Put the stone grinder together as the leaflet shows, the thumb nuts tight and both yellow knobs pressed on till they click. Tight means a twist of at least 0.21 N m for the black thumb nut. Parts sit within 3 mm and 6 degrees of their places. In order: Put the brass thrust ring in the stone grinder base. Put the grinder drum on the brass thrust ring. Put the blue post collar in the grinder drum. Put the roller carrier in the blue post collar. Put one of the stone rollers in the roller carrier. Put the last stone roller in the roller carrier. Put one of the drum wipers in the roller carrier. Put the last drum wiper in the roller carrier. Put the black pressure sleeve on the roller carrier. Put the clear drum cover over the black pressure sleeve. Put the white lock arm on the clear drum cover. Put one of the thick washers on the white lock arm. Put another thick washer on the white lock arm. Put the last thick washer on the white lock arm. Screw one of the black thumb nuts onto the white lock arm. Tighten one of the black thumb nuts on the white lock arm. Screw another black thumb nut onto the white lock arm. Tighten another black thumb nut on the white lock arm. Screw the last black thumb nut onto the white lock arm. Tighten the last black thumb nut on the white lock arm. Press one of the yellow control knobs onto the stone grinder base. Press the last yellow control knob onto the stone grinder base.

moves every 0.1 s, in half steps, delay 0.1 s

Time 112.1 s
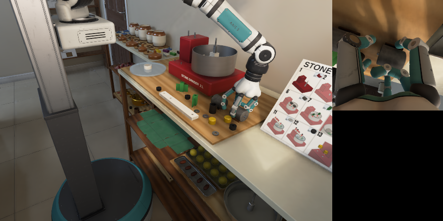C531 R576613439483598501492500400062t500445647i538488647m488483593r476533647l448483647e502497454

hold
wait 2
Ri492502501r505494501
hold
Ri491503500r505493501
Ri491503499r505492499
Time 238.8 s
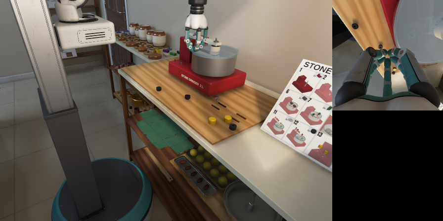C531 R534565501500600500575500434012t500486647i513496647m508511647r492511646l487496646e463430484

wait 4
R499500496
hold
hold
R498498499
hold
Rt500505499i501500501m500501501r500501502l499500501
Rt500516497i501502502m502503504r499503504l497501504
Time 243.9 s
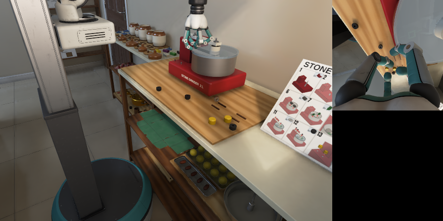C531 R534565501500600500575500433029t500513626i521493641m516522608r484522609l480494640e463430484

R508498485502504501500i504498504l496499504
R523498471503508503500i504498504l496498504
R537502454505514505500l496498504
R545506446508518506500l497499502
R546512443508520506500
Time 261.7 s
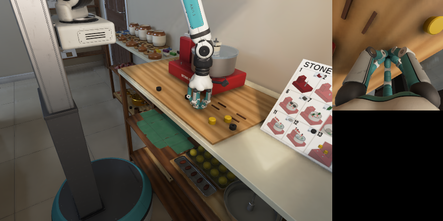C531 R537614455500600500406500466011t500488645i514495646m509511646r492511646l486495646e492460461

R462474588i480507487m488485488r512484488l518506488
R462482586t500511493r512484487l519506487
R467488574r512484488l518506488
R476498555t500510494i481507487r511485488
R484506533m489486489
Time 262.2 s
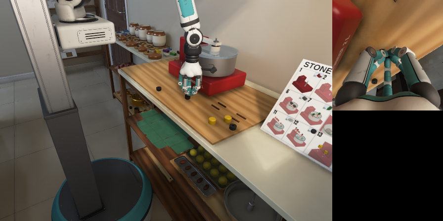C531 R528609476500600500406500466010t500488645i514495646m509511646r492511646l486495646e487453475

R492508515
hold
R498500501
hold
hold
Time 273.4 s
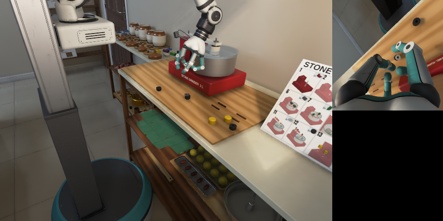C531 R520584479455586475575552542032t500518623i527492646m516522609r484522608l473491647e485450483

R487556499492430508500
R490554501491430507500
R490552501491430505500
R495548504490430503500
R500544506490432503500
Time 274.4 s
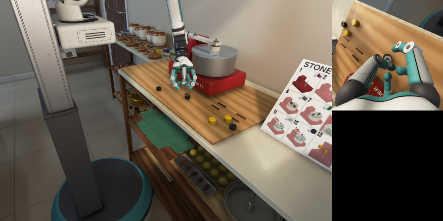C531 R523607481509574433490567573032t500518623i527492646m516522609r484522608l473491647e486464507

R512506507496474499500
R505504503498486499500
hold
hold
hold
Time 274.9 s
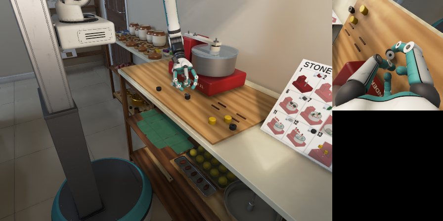C531 R526608483521572434479569569032t500518623i527492646m516522609r484522608l473491647e486466510

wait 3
R499510496
R501524496
R501528496
R499524498
R498518499
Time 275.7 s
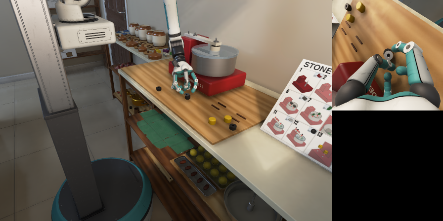C531 R526613483520572434479570569032t500518623i527492646m516522609r484522608l473491647e487470511

R499514498
hold
hold
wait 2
Ri493502501l507502501
R499498498501500502500
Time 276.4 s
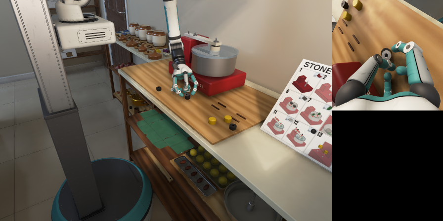C531 R526616483521572434479569569032t500518623i527492646m516522609r484522608l473491647e488473511

Ri493502501l507502501
Ri493502500l507503500
Ri493502500l508503499
Ri492502499l509503498
R498500499i491502498l509503498
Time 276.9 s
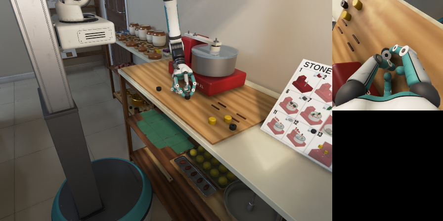C531 R526616483520572434478569569032t500518623i519494648m516522609r484522608l481494649e488473511

Ri490503497l510503497
Ri489503496l511503496
hold
hold
R499490496t500500499
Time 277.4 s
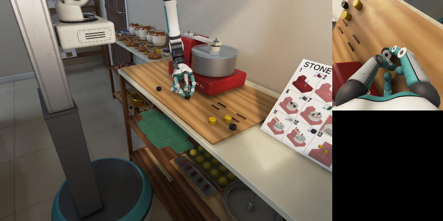C531 R526616483520572434478569569032t500518623i517495650m516522609r484522608l482494650e488472511

R499478496
R499474498i490501496
R499476498t500500501i490500496l511501495
R499484498
hold
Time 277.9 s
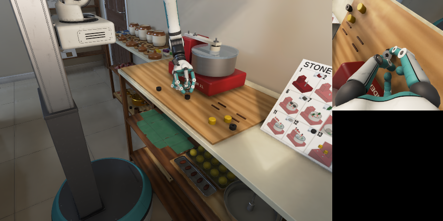C531 R526611483520572434478569569032t500518623i518496650m516522609r484522608l482496650e487468510

Rt500501499
Rt500501498
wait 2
R501498489513502503500
R504496478529504508500
R506492463547506514500
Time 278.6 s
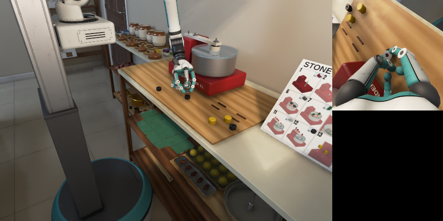C531 R526610483519575436478567571033t500519621i518496650m516522609r484522608l482496650e487466508

R506492457559508517500
R506492463551508513500
R505494474538506508500
R503496482529504506500
R503498482528504504500
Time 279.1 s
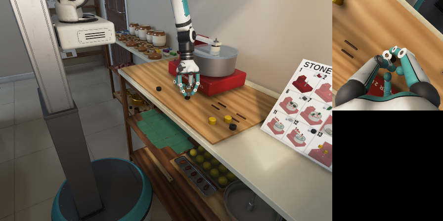C531 R527610475506596472477529593033t500519621i518496650m516522609r484522608l482496650e488454486

R503498481528504504500
R502498479526504505500
R503498481526502505500
R503498482526502505500
R502498485526504505500
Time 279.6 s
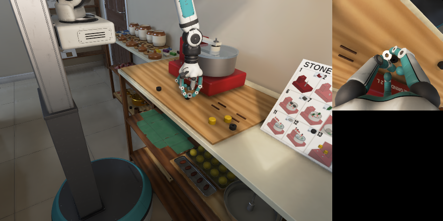C531 R528610471501600496480504598033t500519621i518496650m516522609r484522608l482496650e488453473

R500498485526504505500
R501500481533504505500
R503502474543504506500
R506504469554506508500
R507506467562508507500
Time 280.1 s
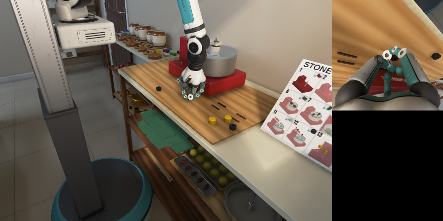C531 R529610466496597525485474595033t500519621i518496650m516522609r484522608l482496650e489457458

R505510465569510508500
R503514472564508505500
R501516481553506504500
R499512490538506502500
R496510495525504501500
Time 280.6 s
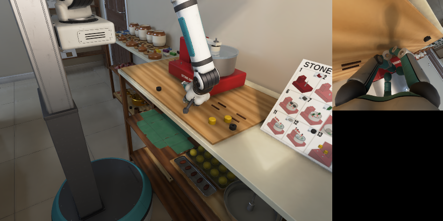C531 R531612460494568573494427568033t500519621i518496650m516522609r484522608l482496650e492479435

R496506499515502500500
hold
hold
hold
hold
hold
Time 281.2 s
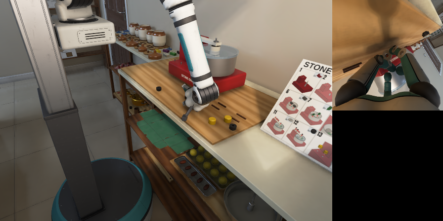C531 R531614460495559581495419559033t500519621i518496650m516522609r484522608l482496650e492487431

hold
R497498503
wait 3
R498504501
R498512501
R498514501
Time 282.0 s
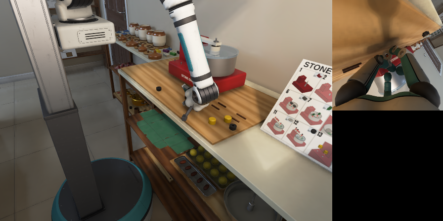C531 R531614460495559581495419559033t500519621i518496650m516522609r484522608l482496650e492487431

R496510501
R496504501
R498500501
hold
hold
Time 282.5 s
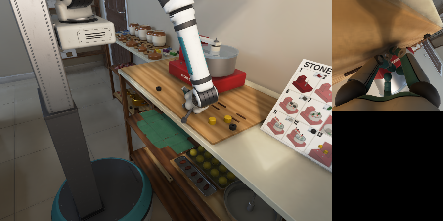C531 R531617460495559581495419559033t500519621i518496650m516522609r484522608l482496650e493489431

Ri508498501l493498501
Ri507498500l493498500
Ri507497500l493498500
Rt500499501i507497500l494497500
Ri507496500l498499500
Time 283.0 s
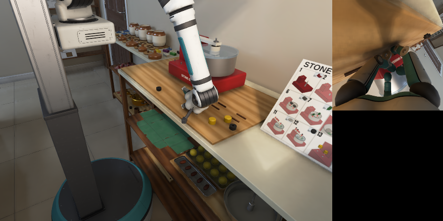C531 R531617460495559581495419559033t500519621i523495650m516522609r484522608l477495650e493489431

Rt500499502i506495500
Ri504495501l501500500
Ri501495502
Ri496496501
Ri491497500
R498500501500500500500i491497500
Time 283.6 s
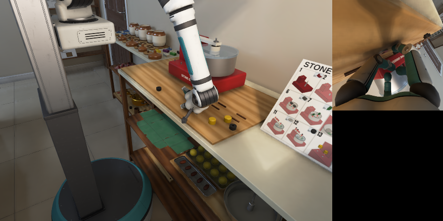C531 R531616460495559581496419559032t500518623i527493650m516522609r484522608l475494650e493489431

Ri491497500
R498496501i496497501
R497482503i502497501
R497462503i508498501
R496440501i508501500l499499499
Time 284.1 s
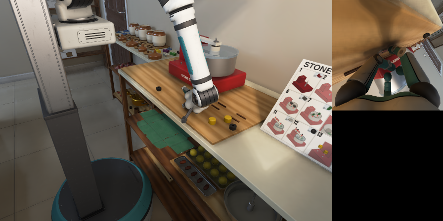C531 R531615460494559581496419559032t500518623i518491650m516522609r484522608l476494650e493488431

R496428499i508500500l498498498
R494432500i507499499l497498499
R494442502i504499499l498498499
R496458501i502499498l499499499
R496472501i499500498
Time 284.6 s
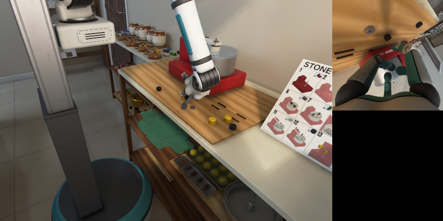C531 R531599460495559581496419559032t500518623i529491650m516522609r484522608l474492648e489474433

R496486501i498500498
hold
Ri499500499
hold
R498498501t500500501i501500500l499499500
Rt500488512i509497503m502503511r498503511l491497503
Rt500457527i527491506m512516531r488516531l472491506
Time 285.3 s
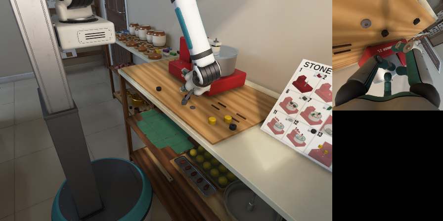C531 R530596460495559581496419559032t500518623i527491647m516522609r484522608l473491647e488471433

Rt500422526i546485502m527537537r473537537l454485502
Rt500416512i548485497m532544525r467544525l452484497
Rt500441499i534489494m523531508r477531509l467489494
Rt500466493m513517499r487517499
hold
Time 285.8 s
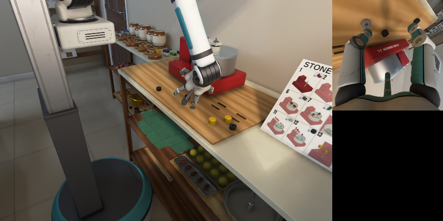C531 R530596460495559581496419559144t500425652i580474649m548566648r452566648l420474649e488471433

Rm502503499r498503499
hold
R498498501498498501500t500504500i498501500m499499500r501499500l501500500
R498500501489490499500t500508500i495502500m497496500r503496500l504502500
R499504502481480497500t500511500i492503500m495494500r505494500l507503500
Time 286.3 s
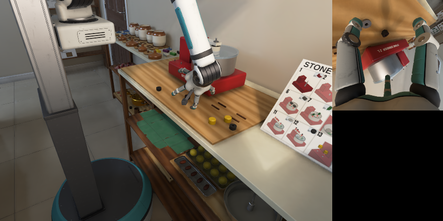C531 R530596460494559580496419559158t500411647i585472647m553572647r448572647l415472647e488471433

R500506506469466494500t500510499i491503499m494492499r506492499l509503499
R499510504460456491500t500508499i491503499m494492499r506492499l510503499
R499512504456450485500t500505499i491503499m494492499r506492499l510503499
R498512507455448480500t500504500i490503500m494492500r506492500l510503500
R498512507456448475500t500505500i490503500m494491500r506492500l510503500
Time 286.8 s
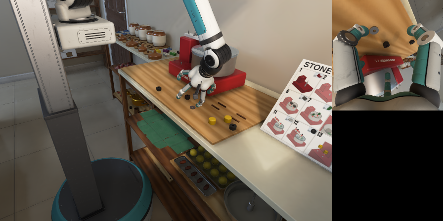C531 R530599460477580555468440574132t500426646i571477646m544560646r457560646l429477646e490465445

R495512505459448472500t500506500i489503500m494491500r506491500l510503500
R495512504463450471500t500507500i489503500m493491500r507491500l511503500
R495512504466452468500t500508500i489504500m493491500r507491500l511504500
R495510504475458470500t500508500i489504500m493491500r507491500l511504500
R495508504480466474500t500508500i489504500m493490500r507490500l511504500
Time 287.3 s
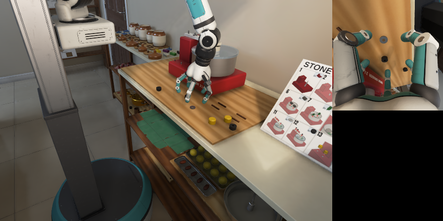C531 R530604460485598512424481562104t500436646i555482646m534547646r466547646l445482646e488454460

R494506502486476481500t500508500i489503500m493490500r507490500l511504500
R496504501492486488500t500509500i489503500m493490500r507490500l511504500
R498502499496494493500t500510500i489504500m493491500r507491500l511504500
Rt500511500i489504500m493491500r507491500l511503500
R498498501t500511500i489504500m493491500r507491500l511503500
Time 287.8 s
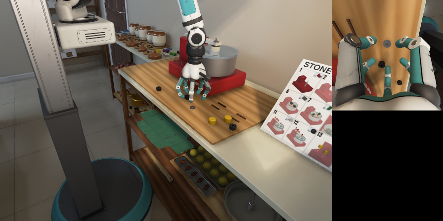C531 R530606460500600500412500547071t500449646i539487647m524533646r477533646l461488647e486451464

Rt500511500i489504500m493490500r507490500l511503500
Rt500511500i495502500m497496500r503496500l505502500
Rt500511500i495501500m497496500r503496500l505502500
Rt500511500i497501500r501497500
Rt500502499i494502498m497495498r503495498l506502498
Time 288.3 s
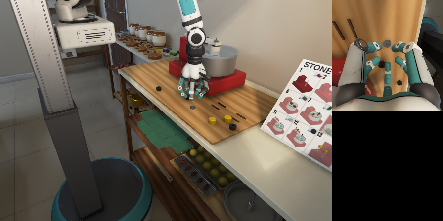C531 R530605460500600500412500547043t500467647i526492647m516523647r484523647l473491647e486451465

Rt500510495i482506491m489484491r511484491l518506491
Rt500502500i500500501m500499500r500500501l500500501
Rt500504499i496501498m498497498r502497498l504501498
Rt500511495i488504493m493490493r507490493l512504493
Rt500499502i506498502m504505503r496505502l494498502
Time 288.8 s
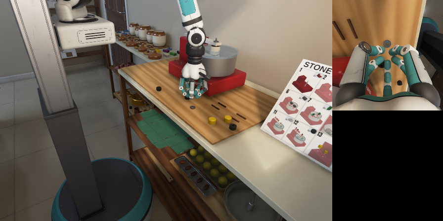C531 R530605460500600500412500547025t500476645i518494645m511515644r489515644l482494644e486451465

Rr494508505
hold
Rt500498501
R498502499
R502518493
